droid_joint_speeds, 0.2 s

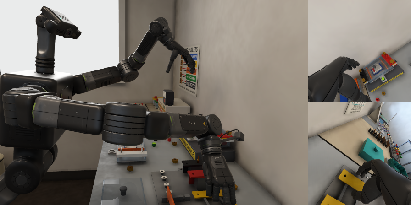R joints 97 34 -103 68 65 -99 124, 603 -346 38, 0 0 -100, 1 -100 0, 43, tips 15 18 124, 24 75 126, 7 76 125, -10 41 66, -21 39 59. L joints 108 22 -51 74 58 -109 39, 587 144 386, 0 0 -100, -100 0 0, 96, tips 15 12 123, 21 -106 124, 4 -106 125, -13 -107 122, -28 -104 102. Torso joints 220. Base. Camera 326 -903 442, 13 97 -19, 99 -13 3

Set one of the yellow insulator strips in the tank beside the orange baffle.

[-0.10, -0.01, 0.00, -0.06, -0.03, 0.06, 0.05, 0.65, -0.001, 0.028, 0.000, 0.000, -0.030, 0.000, 0.000, -0.025, 0.000, 0.000, 0.000, 0.000, 0.000, 0.000, 0.000, 0.00, 0.00, 0.00, 0.00, 0.00, 0.00, 0.00, 0.00, 0.000, 0.000, 0.000, 0.000, 0.000, 0.000, 0.000, 0.000, 0.000, 0.000, 0.000, 0.000, 0.000, 0.000, 0.000, 0.000, 0.000, 0.000, 0.00]
